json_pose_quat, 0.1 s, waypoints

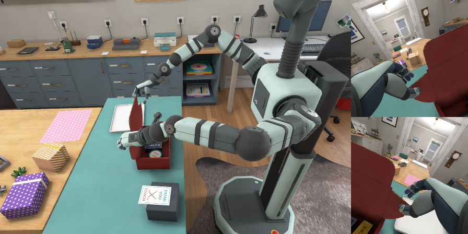R 682 -122 209, 20 46 -87, 98 -10 17, 29, tips 13 19 104, 20 60 105, 5 60 106, -8 34 56. L 685 176 206, 21 -46 -86, -98 -9 -19, 29, tips 12 -19 105, 18 -60 105, 4 -60 105, -10 -60 102. Base. Camera 488 782 788, 2 -80 -60, -100 1 -4
{"right": {"position": [0.682, -0.122, 0.209], "rotation": [0.102, -0.703, -0.662, -0.238], "gripper": 0.029, "thumb": [0.013, 0.019, 0.104], "index": [0.020, 0.060, 0.105], "middle": [0.005, 0.060, 0.106], "ring": [-0.008, 0.034, 0.056]}, "left": {"position": [0.685, 0.176, 0.206], "rotation": [0.099, 0.697, -0.667, 0.245], "gripper": 0.029, "thumb": [0.012, -0.019, 0.105], "index": [0.018, -0.060, 0.105], "middle": [0.004, -0.060, 0.105], "ring": [-0.010, -0.060, 0.102]}, "base": [0.000, 0.000, 0.000]}

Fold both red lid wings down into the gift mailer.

{"right": {"position": [0.682, -0.117, 0.199], "gripper": 0.022, "thumb": [0.013, 0.022, 0.104], "index": [0.020, 0.058, 0.105], "middle": [0.005, 0.056, 0.105]}, "left": {"position": [0.685, 0.172, 0.197], "gripper": 0.022, "thumb": [0.012, -0.023, 0.105], "index": [0.018, -0.058, 0.105], "middle": [0.003, -0.057, 0.105], "ring": [-0.010, -0.057, 0.102]}}
